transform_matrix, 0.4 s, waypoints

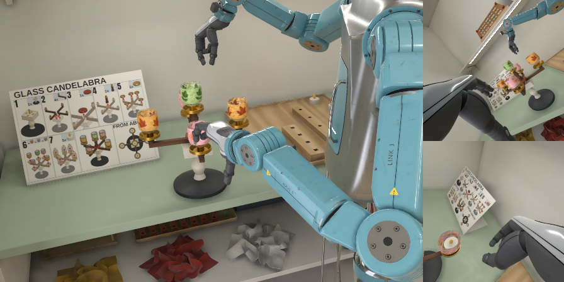R 491 -406 314, 0 30 -95, 82 -55 -17, 10, tips 15 29 125, 15 64 125, 6 44 74. L 389 107 255, 38 -42 -83, -55 61 -56, 96, tips 15 12 123, 21 -106 124, 4 -106 125. Base. Camera 195 1049 763, 18 -88 -44, -98 -17 -8
right matrix: 0.573 0.820 0.003 0.491 0.780 -0.546 0.305 -0.406 0.251 -0.172 -0.952 0.314; gripper: 0.010; thumb: 0.015 0.029 0.125; index: 0.015 0.064 0.125; middle: 0.006 0.044 0.074
left matrix: -0.742 -0.554 0.378 0.389 -0.671 0.612 -0.419 0.107 0.001 -0.564 -0.826 0.255; gripper: 0.096; thumb: 0.015 0.012 0.123; index: 0.021 -0.106 0.124; middle: 0.004 -0.106 0.125
base: 0.000 0.000 0.000

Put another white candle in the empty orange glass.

right matrix: 0.588 0.803 0.095 0.425 0.734 -0.579 0.356 -0.530 0.340 -0.140 -0.930 0.242; thumb: 0.015 0.029 0.124; index: 0.015 0.063 0.125
left matrix: -0.742 -0.554 0.378 0.389 -0.671 0.612 -0.419 0.107 0.001 -0.564 -0.826 0.254
